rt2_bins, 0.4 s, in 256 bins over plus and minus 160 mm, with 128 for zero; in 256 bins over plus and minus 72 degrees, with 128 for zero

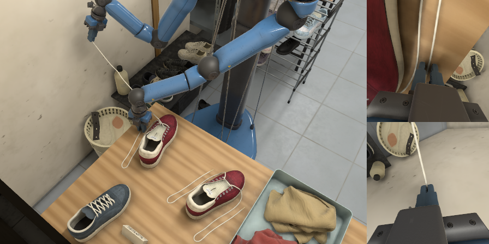R 341 -639 998, 33 -27 -90, 91 -17 38, 3. L 541 -188 812, 1 0 -100, 19 -98 0, 14. Base. Camera 1162 424 2039, -50 -31 -81, -55 84 2

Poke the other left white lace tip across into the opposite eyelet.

0 128 128 128 128 128 128 255 127 128 128 128 129 128 255 128 128 128
